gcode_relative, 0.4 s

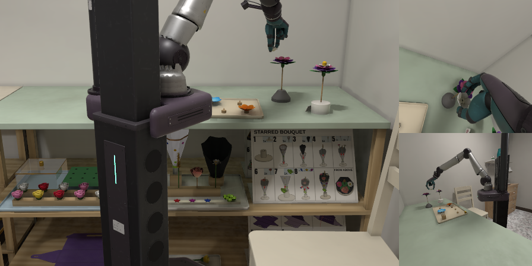R 690 27 1012, 8 2 -100, 97 23 8, 34, tips 15 22 124, 24 71 125, 6 72 125, -10 40 63, -21 39 57. Base. Camera -875 -860 1243, 74 59 -31, 63 -78 1

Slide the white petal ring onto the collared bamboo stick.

G91 G1 X73.5 Y-28.4 Z-7.1 A0.0 B-0.1 C-8.2 S31.2
